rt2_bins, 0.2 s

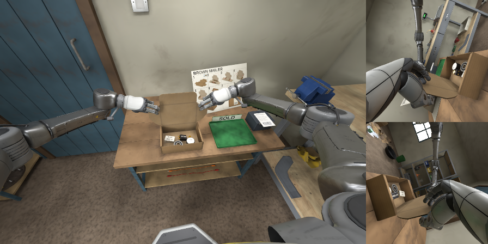R 689 -227 186, 37 57 -74, -44 80 40, 40, tips 14 23 134, 26 79 136, 7 79 136, -11 43 71. L 696 57 186, 35 -58 -74, 47 79 -40, 40, tips 14 -23 134, 26 -79 135, 7 -79 135, -11 -43 72. Base. Head -9 46. Camera 137 -14 668, 68 -11 -72, -16 -99 0

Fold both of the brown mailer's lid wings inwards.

0 125 129 130 127 141 109 166 128 128 128 128 125 128 129 126 128 128 128 129 125 127 129 130 141 145 180 129 119 127 127 132 128 128 132 127 128 128 125 128 128 128 128 128
